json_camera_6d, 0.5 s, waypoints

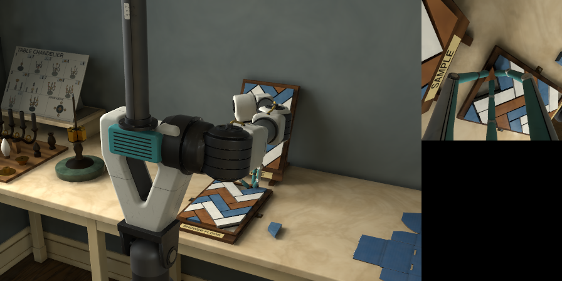R 149 159 1924, 11 98 18, -43 21 -88, 15, tips 0 -14 199, 12 6 199, -12 7 199. Base. Camera 916, 0 -92 -38
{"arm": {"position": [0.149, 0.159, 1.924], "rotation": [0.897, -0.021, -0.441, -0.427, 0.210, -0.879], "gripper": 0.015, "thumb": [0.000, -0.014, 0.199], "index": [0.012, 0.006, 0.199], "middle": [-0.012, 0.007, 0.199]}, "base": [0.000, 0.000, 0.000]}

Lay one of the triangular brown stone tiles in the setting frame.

{"arm": {"position": [0.149, 0.155, 1.923], "rotation": [0.897, -0.020, -0.441, -0.427, 0.210, -0.879], "gripper": 0.024, "thumb": [0.000, -0.019, 0.199], "index": [0.017, 0.009, 0.199], "middle": [-0.018, 0.009, 0.200]}, "base": [0.000, 0.000, 0.000]}
